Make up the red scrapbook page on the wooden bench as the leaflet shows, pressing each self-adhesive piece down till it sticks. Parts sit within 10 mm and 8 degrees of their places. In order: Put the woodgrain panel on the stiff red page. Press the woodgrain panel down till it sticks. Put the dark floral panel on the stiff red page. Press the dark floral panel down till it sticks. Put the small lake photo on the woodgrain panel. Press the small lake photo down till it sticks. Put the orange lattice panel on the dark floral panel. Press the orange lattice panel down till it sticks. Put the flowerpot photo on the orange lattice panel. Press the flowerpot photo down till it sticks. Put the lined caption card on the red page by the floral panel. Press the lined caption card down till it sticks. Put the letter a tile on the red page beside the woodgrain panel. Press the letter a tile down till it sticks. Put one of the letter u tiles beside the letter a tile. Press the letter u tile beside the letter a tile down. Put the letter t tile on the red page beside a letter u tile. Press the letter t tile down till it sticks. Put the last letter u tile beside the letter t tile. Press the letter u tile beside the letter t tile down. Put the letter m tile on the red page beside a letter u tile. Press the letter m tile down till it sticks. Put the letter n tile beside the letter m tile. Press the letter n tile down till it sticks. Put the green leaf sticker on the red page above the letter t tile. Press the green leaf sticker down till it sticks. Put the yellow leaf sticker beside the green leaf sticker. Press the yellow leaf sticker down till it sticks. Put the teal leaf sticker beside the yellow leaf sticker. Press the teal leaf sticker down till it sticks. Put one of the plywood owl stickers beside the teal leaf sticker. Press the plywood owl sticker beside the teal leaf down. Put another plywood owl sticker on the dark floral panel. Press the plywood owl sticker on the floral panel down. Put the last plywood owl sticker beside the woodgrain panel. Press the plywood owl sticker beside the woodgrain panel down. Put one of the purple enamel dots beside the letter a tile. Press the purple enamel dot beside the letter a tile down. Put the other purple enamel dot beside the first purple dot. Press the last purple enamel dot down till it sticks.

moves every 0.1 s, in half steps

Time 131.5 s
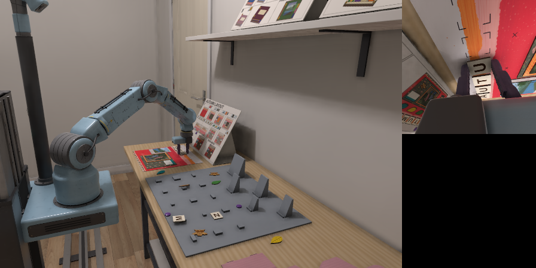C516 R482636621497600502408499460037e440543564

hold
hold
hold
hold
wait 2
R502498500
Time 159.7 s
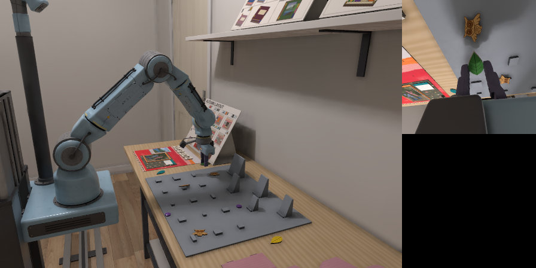C516 R504622553500600500533500405025e460514513

R443494614500554500500e464504577
R443496612500554500500
R441498612500556500500
R443502610500556500500
R443506610502554498500
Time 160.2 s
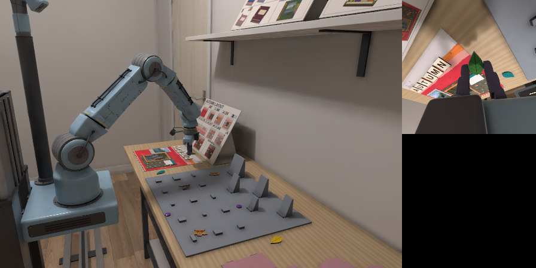C516 R487621584500600500481500402025e449517535

R443508610502552498500
R443510610500550500500
R446512606500546500500
R448514598500540500500
R458514581500530500500
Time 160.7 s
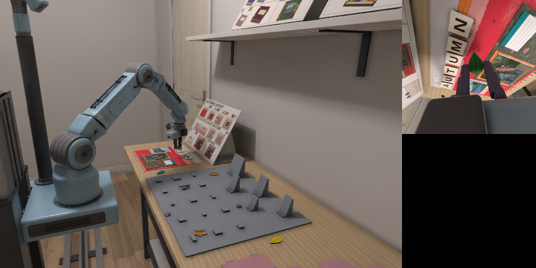C516 R472624613500600500440500420025e437526555

R467516564502520500500
R479516542502510500500
R488514523
R495508510
hold
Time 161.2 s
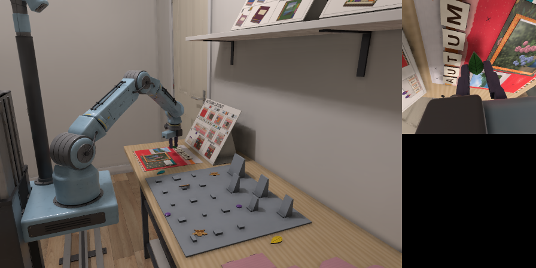C516 R467627623500600500433500426025e433533562

hold
hold
R498510500500498500500
R496520500500496500500
R494530498500494500500e508512503
R494534498500494500500e510516505
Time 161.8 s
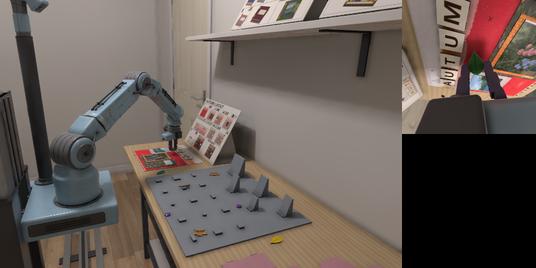C516 R466631623500600500435500424025e434535562

R498530498e506514506
R500518500500498500510e502510506
R500508500500500498507e502506504
hold
R500500500500500500500
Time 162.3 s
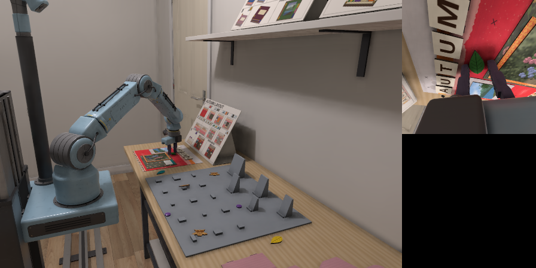C516 R465636623500600500436500423032e435537563

hold
hold
R500498502
hold
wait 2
R500492498
